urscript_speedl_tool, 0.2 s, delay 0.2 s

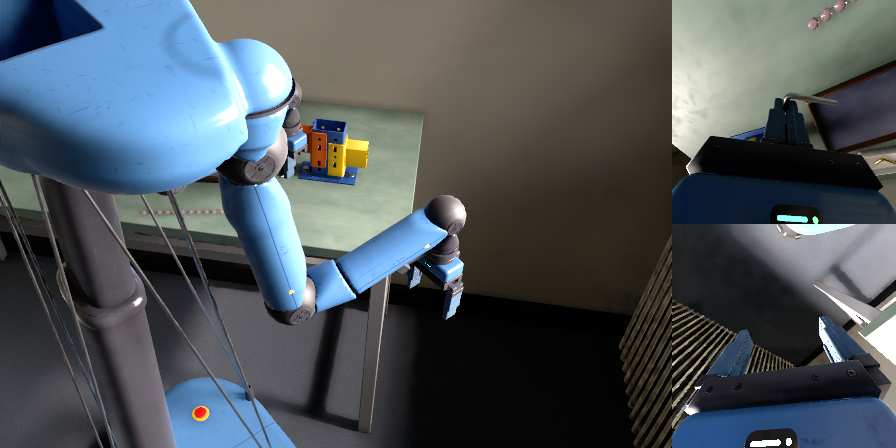R 226 1135 994, 0 100 0, -62 0 79, 94. L -90 1157 1413, -1 100 0, -78 -1 63, 7. Base. Camera 1237, 2 69 73, 100 -3 0

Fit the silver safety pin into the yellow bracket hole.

speedl(in_tool([0.000, 0.000, 0.000, 0.00, 0.00, 0.00]), a=5) # right
rq_move(0) # right
speedl(in_tool([-0.116, -0.132, -0.011, 0.03, 0.00, 1.35]), a=5) # left
rq_move(255) # left
set_base([0.000, 0.000, 0.00])
